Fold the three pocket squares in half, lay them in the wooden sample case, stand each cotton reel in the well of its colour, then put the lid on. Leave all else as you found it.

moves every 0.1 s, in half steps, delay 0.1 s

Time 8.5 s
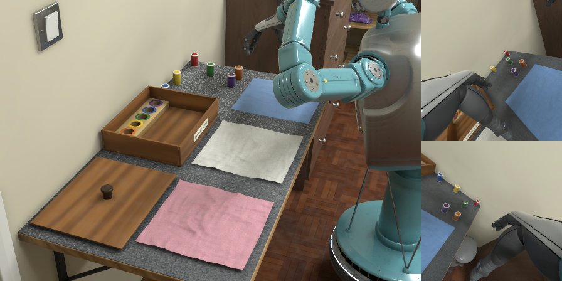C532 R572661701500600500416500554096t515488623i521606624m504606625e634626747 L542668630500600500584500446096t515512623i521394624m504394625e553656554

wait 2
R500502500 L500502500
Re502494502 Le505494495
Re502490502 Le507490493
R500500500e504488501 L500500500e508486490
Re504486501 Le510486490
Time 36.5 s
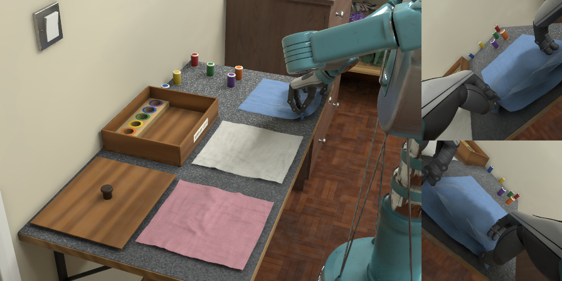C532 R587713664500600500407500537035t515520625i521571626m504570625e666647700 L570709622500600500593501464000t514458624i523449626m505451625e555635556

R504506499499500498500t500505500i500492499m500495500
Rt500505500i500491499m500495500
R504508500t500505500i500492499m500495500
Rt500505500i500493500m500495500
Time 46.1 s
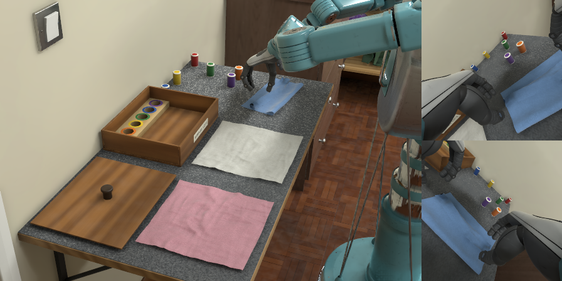C532 R568695671504600499409504541040t515519625i521574626m504575625e650644701 L540694630504600500591497459040t515481624i521426625m504426626e550631549

R512486470501492508500 L512488454500492506500
R509490475500492506500 L510494460500494504500e491496471
R505494485501494504500 L506498476501496504500e494494485
L502500493501498502500e499498496
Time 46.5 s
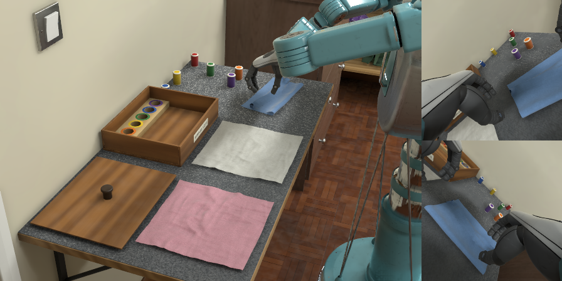C532 R569693666500600500407500537040t515519625i521574626m504575625e652644701 L542693623500600501593500463040t515481624i521426625m504426626e548630543

hold
hold
R492500484t500499500i500502500m500502500 L495500483t500503500i500497500m500497500
R482500466t500495500i500505500m500505500 L489500466t500505500i500495500m500495500
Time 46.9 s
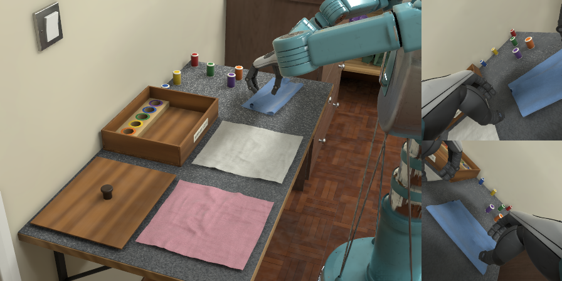C532 R568693664500600500407500537042t515519625i521575626m504576625e651645700 L541693621500600501593500463042t515482624i521425625m504424626e548630542

R477500453 L483502453
R475502452e455520473 L484502448497500499500
R473502448 L482502445
R471502443 L478502440e492488441
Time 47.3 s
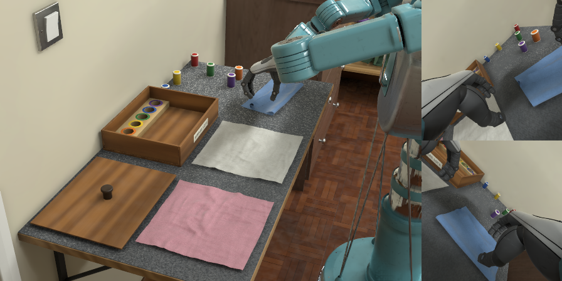C532 R564693655500600500407500537050t515514625i521579626m504579625e641650695 L538693611500600500593499463049t515485624i521421625m504421626e546629531

R471504436499500498500 L477502436e494486436
R468504435 L478502433e498488434
R466504436 L477504432e501490433
R467506433 L477506432499500498500e506488433
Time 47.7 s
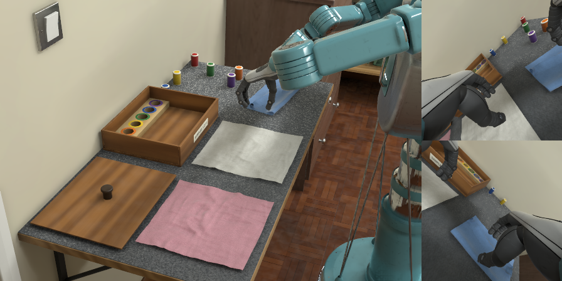C532 R557694641501600500407501537050t515514625i521579626m504579625e630655685 L533694597500600500593499463049t515485624i521421625m504421626e546627517

R467506433 L475506432e508488434
R467506433 L477508432e511488435
R468508435 L477510432
R469510437 L476508434
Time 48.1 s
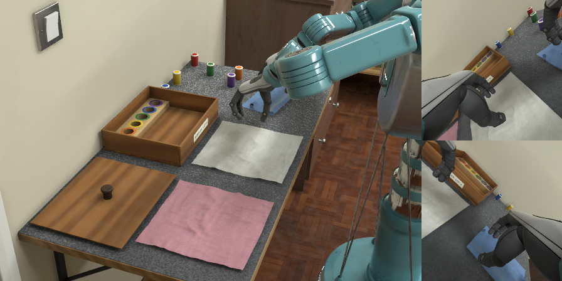C532 R550695627501600500407501537050t515514625i521579626m504579625e621657673 L528695583501600499593499463049t515485624i521421625m504421626e548625503

R469510439 L477510436
R469510439 L480512439
R471512443 L481514441
R472518446e473494453 L480518443e517488461
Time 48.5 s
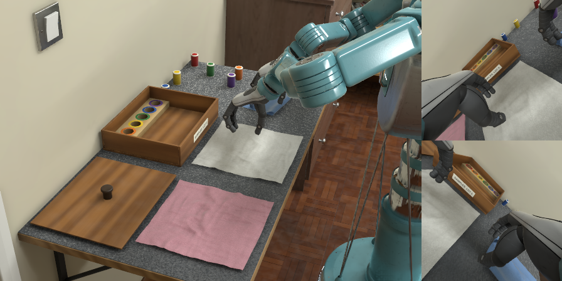C532 R543698614501600500407501537050t515514625i521579626m504579625e614658661 L524698569501600499593499463049t515485624i521421625m504421626e553623492

R475524452 L482524449
R478532455 L482530453
R481538458 L485536456
R483538464e486494465 L487538462
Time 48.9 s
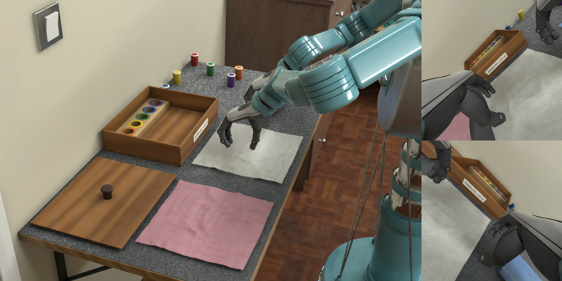C532 R538704604501600500407501537050t515514625i521579626m504579625e610657651 L520704559501600499593499463049t515485624i521421625m504421626e556622486

R484534470e482486475 L489536468
R486528475e479484480 L490528474
R492516486e487490490 L494516485
R498504494e497496497
